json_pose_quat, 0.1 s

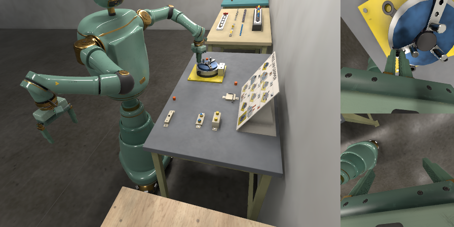R 162 -579 274, 0 0 -100, 0 -100 0, 110. L 341 460 104, 0 0 -100, 88 -47 0, 9. Base. Camera 855 -909 805, -40 67 -63, 89 44 -10
{"right": {"position": [0.162, -0.579, 0.274], "rotation": [0.000, 1.000, 0.000, 0.000], "gripper": 0.110}, "left": {"position": [0.341, 0.460, 0.104], "rotation": [0.002, -0.857, -0.516, 0.001], "gripper": 0.009}, "base": [0.000, 0.000, 0.000]}

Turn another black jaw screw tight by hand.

{"left": {"position": [0.341, 0.460, 0.103], "rotation": [0.002, -0.959, -0.283, 0.001], "gripper": 0.000}}
